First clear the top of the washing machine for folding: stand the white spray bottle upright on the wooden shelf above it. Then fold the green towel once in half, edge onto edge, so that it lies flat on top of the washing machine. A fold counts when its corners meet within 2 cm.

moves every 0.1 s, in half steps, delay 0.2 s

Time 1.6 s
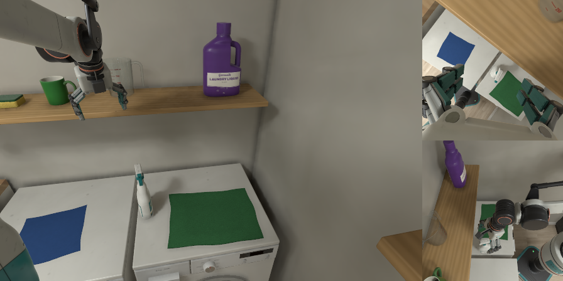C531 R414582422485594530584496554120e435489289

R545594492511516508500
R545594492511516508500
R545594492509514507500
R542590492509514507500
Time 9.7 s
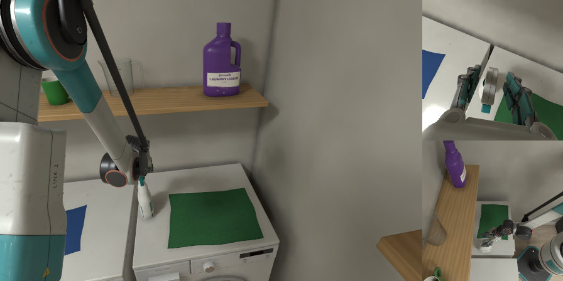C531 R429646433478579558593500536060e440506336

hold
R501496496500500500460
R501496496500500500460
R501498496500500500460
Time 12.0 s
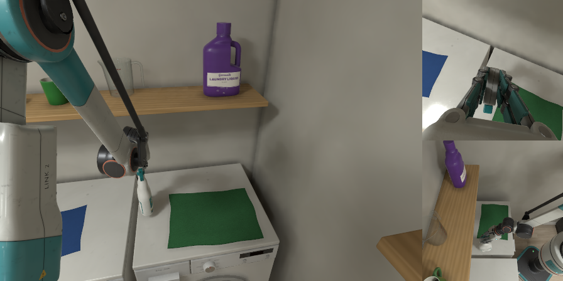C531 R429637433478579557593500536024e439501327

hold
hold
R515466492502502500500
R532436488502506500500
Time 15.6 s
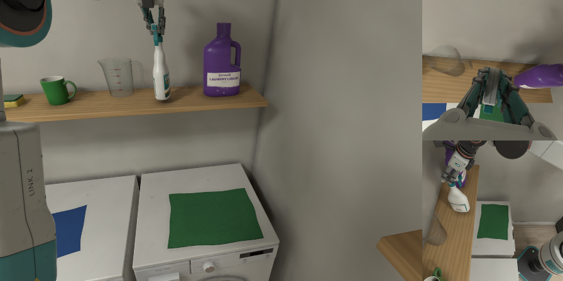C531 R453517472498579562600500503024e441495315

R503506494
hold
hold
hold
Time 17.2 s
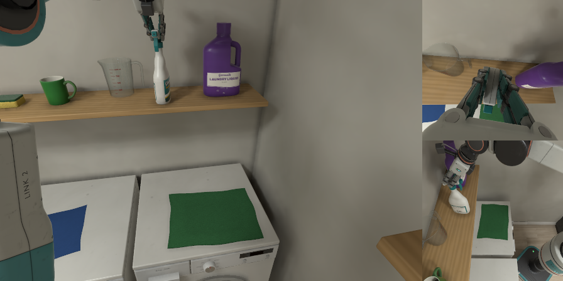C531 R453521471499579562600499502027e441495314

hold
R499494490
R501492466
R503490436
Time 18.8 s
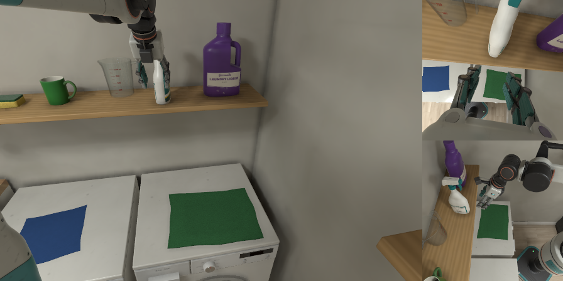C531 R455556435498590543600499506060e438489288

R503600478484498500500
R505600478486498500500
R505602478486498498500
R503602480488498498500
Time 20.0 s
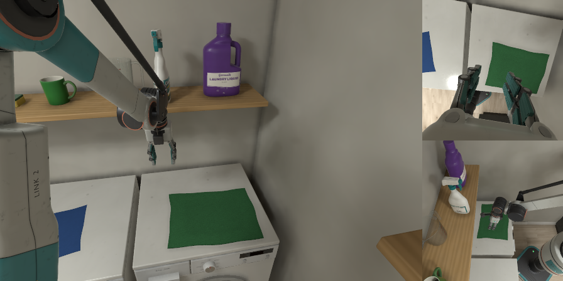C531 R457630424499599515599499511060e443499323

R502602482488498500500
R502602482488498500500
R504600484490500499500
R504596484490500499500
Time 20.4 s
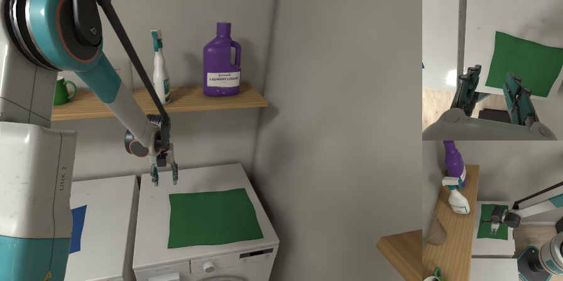C531 R457651421499600508599500512060e445506336

R502580486490498499500
R502560488
R501530492496500501500
R501506496498500502500
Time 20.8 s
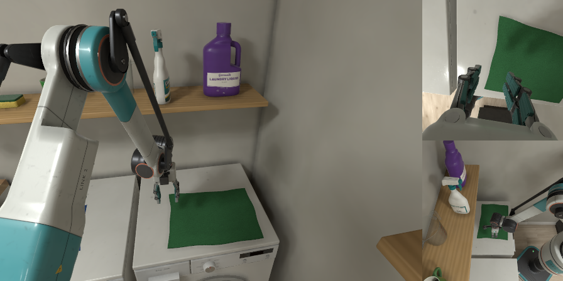C531 R458671419500600501599499513060e448520351

R500496498
hold
hold
R500506498e500512502
R501524496e500528502
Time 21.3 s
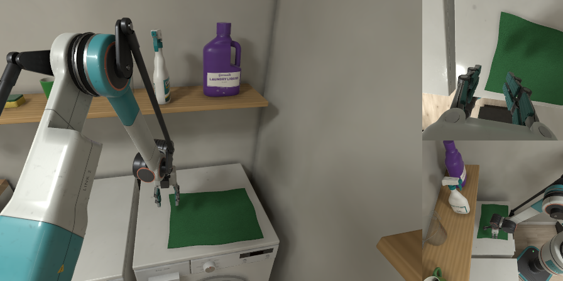C531 R458674418500600500599500513060e448523354

R501536496e499540504
R500538498e500542502
R500530498e498536500
R500514498e498522498
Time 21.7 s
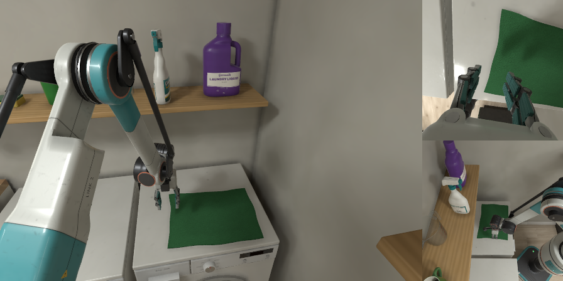C531 R458681418500600500599500513060e448530354

hold
hold
hold
hold
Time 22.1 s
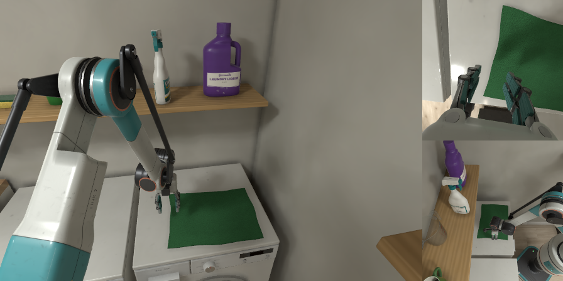C531 R458684418500600500599500513060e448533354

R506524497501506496495
R513552496501510494490
R512564498501512492500
R512562498501510494500
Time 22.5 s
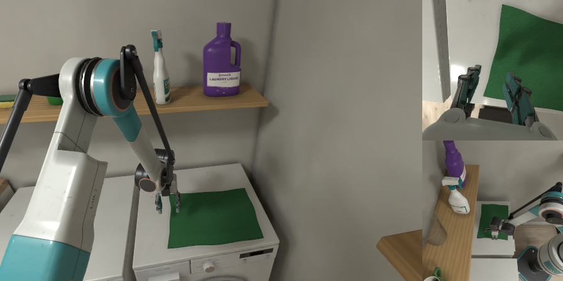C531 R458686418501600500599499511060e448534355

R506552497501506496500
R505542497
R501530496
R501518496
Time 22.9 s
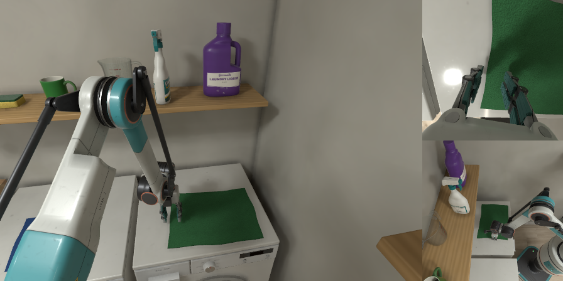C531 R460700418505600500600495504050e449545363

R500508498
hold
hold
R500502498
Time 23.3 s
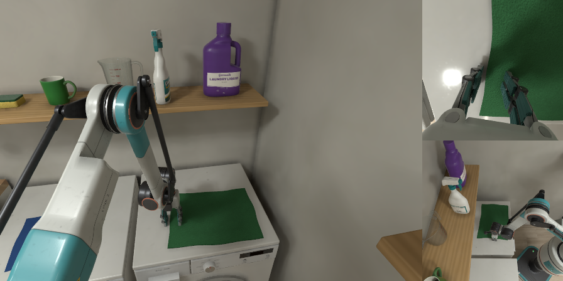C531 R460705418506600500600494504050e449549366

R500504498
R500504498
hold
hold
R500504498500500502490
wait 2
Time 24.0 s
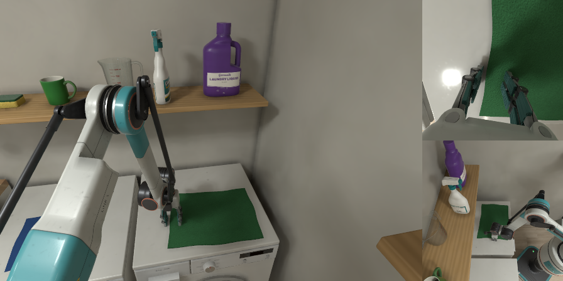C531 R460705418506600500600494504050e449550366

hold
R498504498
hold
R498504498499500504490
hold
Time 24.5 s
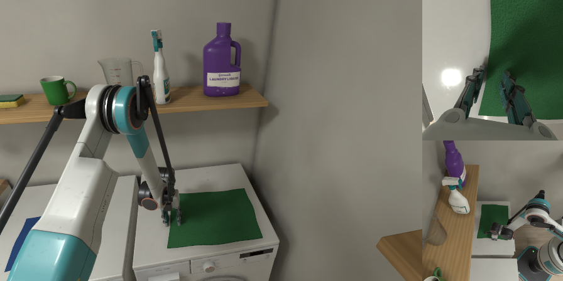C531 R461705418507600500600493504041e449550366

R498504498501500504497
hold
R500502498499500504490
R502498498
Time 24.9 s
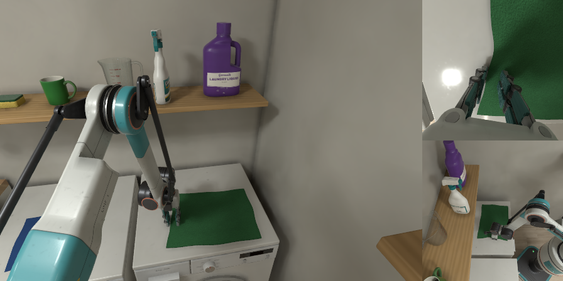C531 R461705418506600500600494504032e449550366

R506494499501500508490
R510492497501500510500
R512492498501500508491
R514492498501500504492
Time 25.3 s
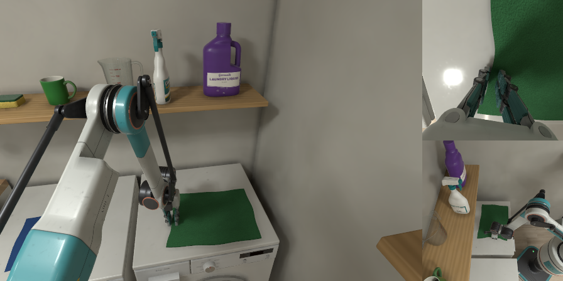C531 R461704418503600500600497504017e451549365

R512488498500500502495
R506482497
R502478498
R500476498
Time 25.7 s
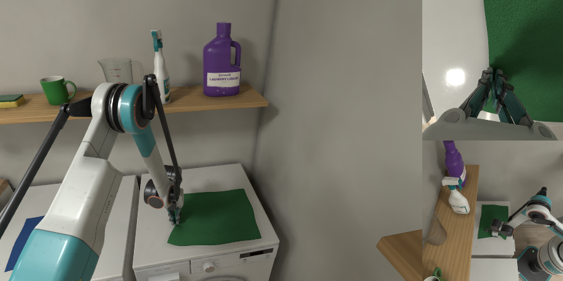C531 R464703418500600500600500504004e453547364

R500480498
hold
R500496498
hold
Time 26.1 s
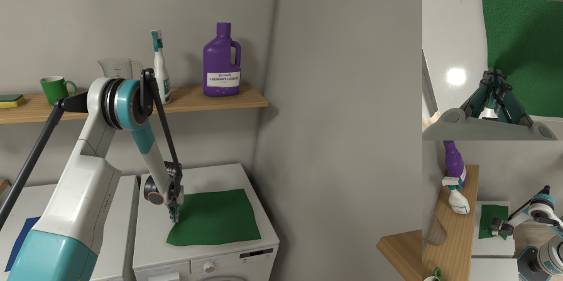C531 R464699418500600500600500504003e453545362

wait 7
R532480502500496500500
R561462508500490500500
R576456508502488500500
R576456508502488500500
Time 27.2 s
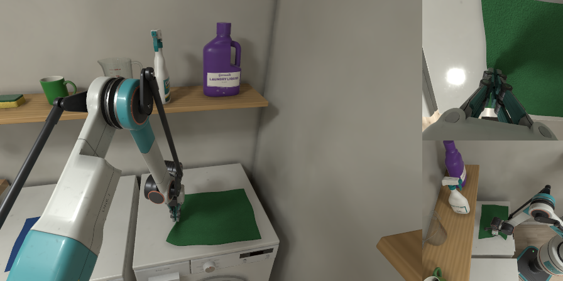C531 R468696419500600499600500506003e456542360

R578458509499494504500
R581460511499498508500
R583460511501500510500
R581462511501500510500
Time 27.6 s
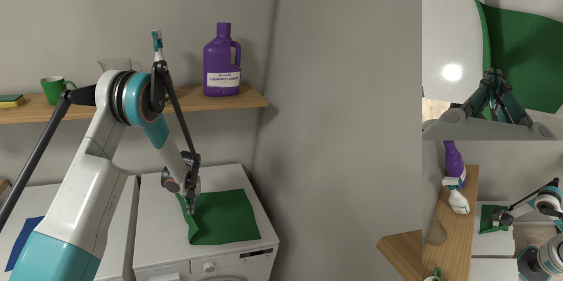C531 R483688421498600499599502513003e463539356

R582468509499500508500
R584476509499500506500
R585480510499500506500
R588480508501500506500
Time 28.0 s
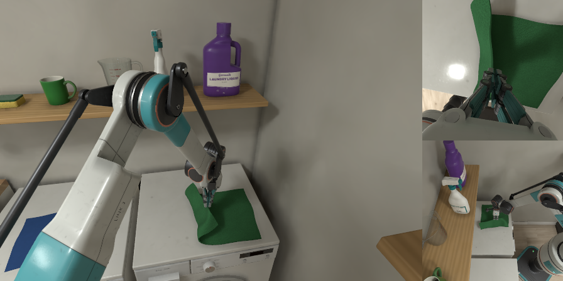C531 R501681424490600499599510513003e472539352

R588488506502500500500
R586498506501500494500
R584502505501500492500
R582504505501500492500
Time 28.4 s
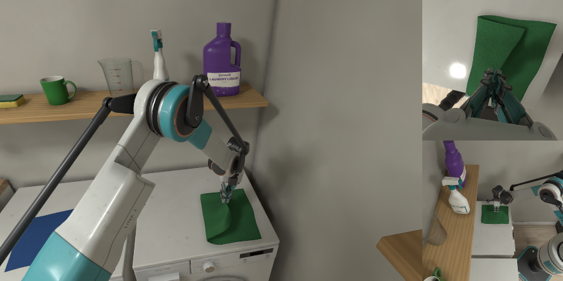C531 R521677426486599499598514513003e482543350

R566514501501500492500
R551524499501500490500
R541528495501500490500
R539530497501500492500
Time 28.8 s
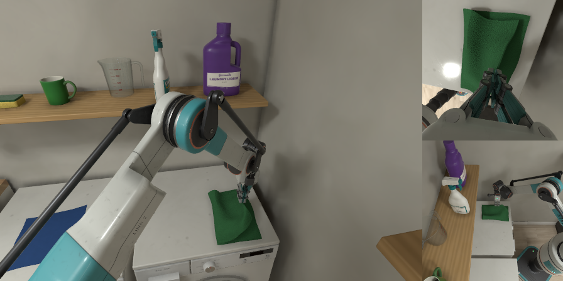C531 R538679428491600499599509513003e488550350

R536534501501500494500
R532536504501500494500
R529536506503500494500
R527536508
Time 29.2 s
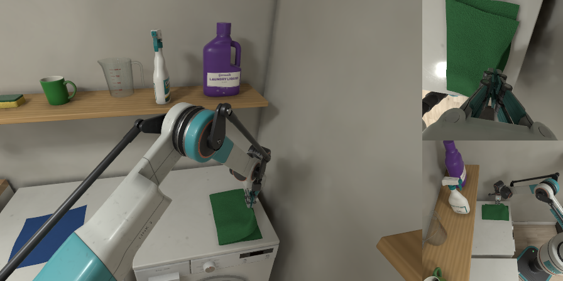C531 R547687428497600499599503513003e492557352

R523536511500500498500
R516538516
R512538518500500498500
R510534515
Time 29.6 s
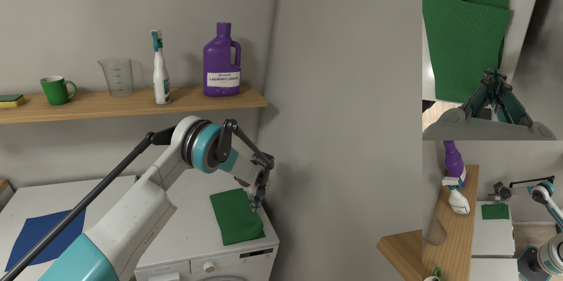C531 R554697430499600500599501513003e496568355

R505520509
hold
hold
hold
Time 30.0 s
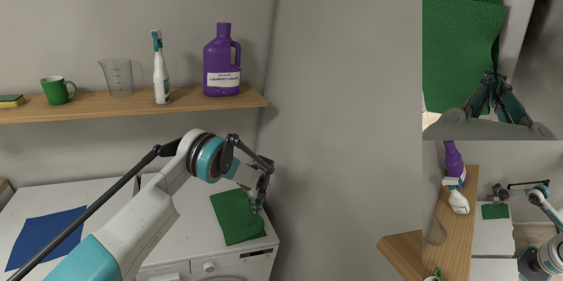C531 R556703433500600500599500513003e497574357

hold
R500498500
R498498502
R498498500
hold
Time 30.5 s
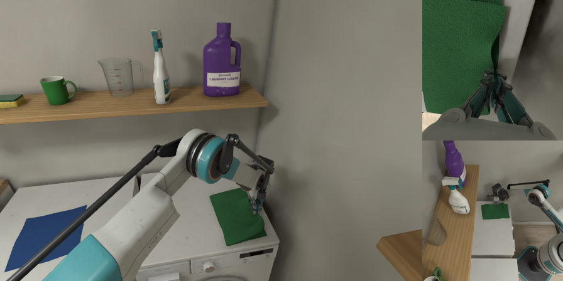C531 R556703433500600500599500513003e497574357

hold
hold
R500498500500500500527
hold
R498498498
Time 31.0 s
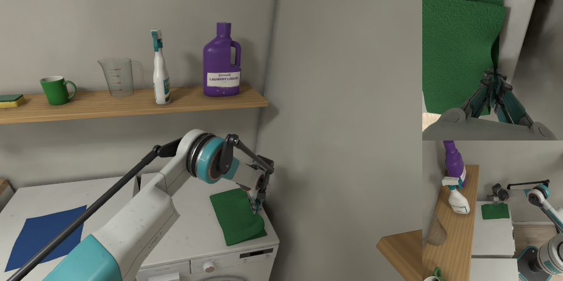C531 R555703434500600500599500513003e497574357

hold
hold
hold
R500486500500500500504
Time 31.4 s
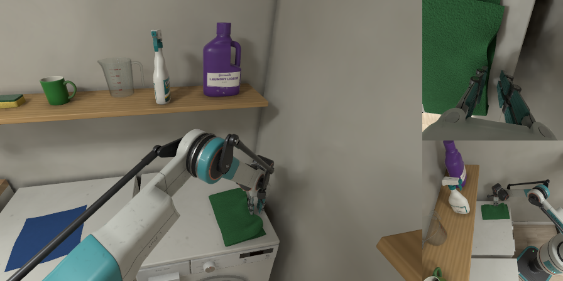C531 R555703433500600500599500513030e497574357

R500464498
R499446496500500500506
R499440492
R501448478500500498496
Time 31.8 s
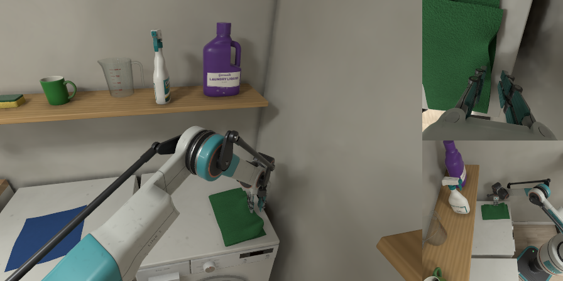C531 R556699434500600500599500513037e497572356

R504460456
R505474430500500500490
R508490408
R509498400500500500493
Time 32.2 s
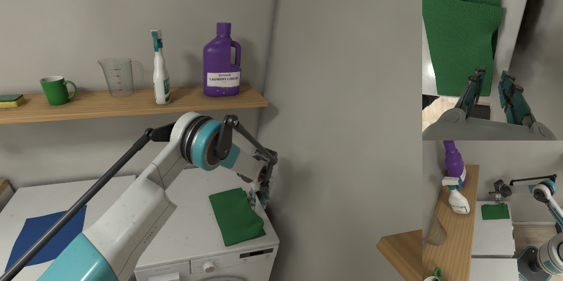C531 R556688424500600500599500513029e496558350

R509500402
R508500414500500502496
R507500432
R504500458
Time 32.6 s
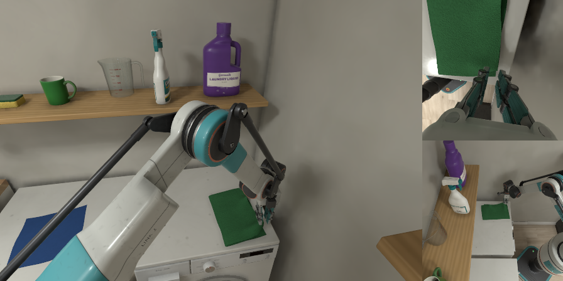C531 R558689404500600501599500513018e499550342

R498498482
hold
hold
hold
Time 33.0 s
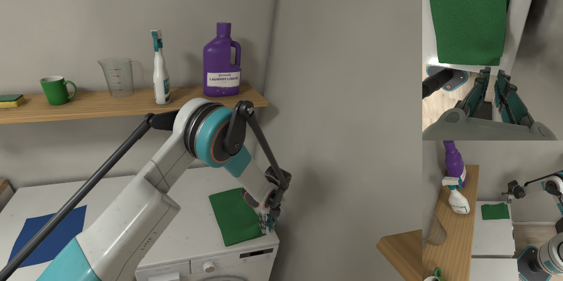C531 R559689398500600501599500513018e500548339

R500518500
R500540502
R499546504
R497540508
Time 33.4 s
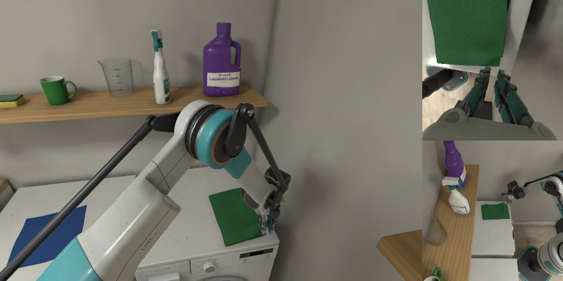C531 R559692398500600500599500513018e500550340

R494522517
R492506527
R493498533
R495498534
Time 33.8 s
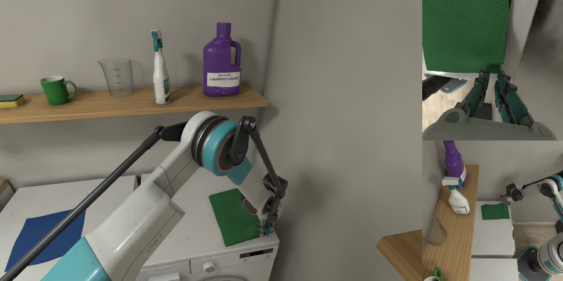C531 R559700402500600500599500513018e502557343

R494498531
R494498531
R494502531
R494506531
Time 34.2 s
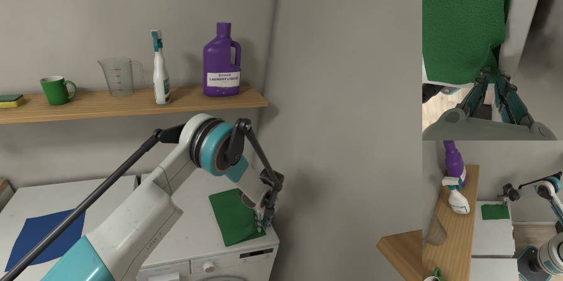C531 R558700409500600500599500513018e501560347

R496510530
R497510526
R495496520
R496474512
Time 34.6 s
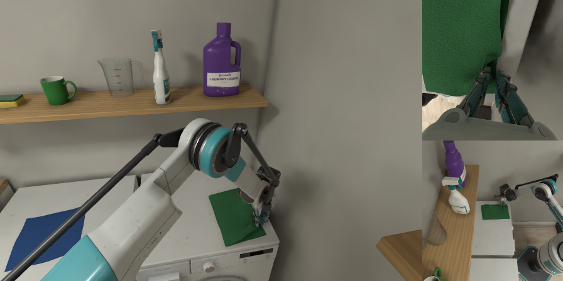C531 R557702416500600500599500513018e500564350

R497452504
R498440498
R498440498
R500448498
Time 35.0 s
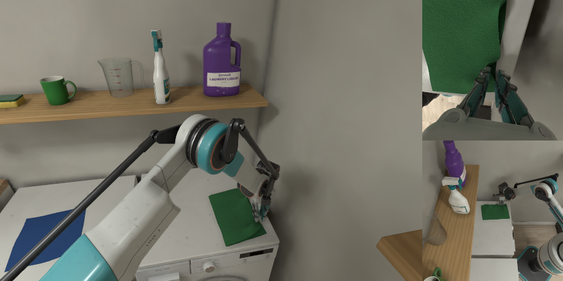C531 R556695419500600500599500513018e498562350

R500470498
hold
hold
hold
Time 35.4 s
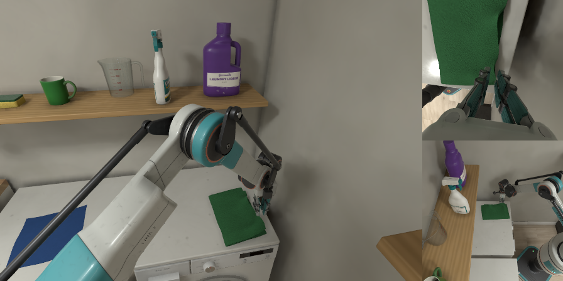C531 R556687418500600500599500513018e496555348

R491512495
R485530492
R485538494
R489538494
R493534493
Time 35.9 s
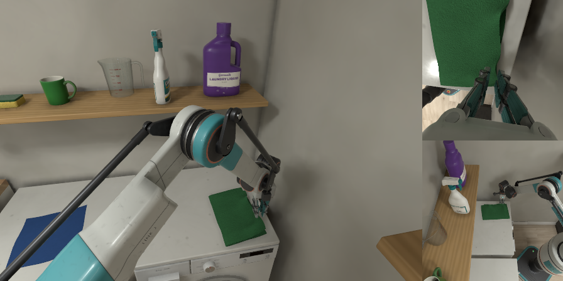C531 R555691418500600500599500513018e497556348

R495530493
R499528492
R499524490
R499520490
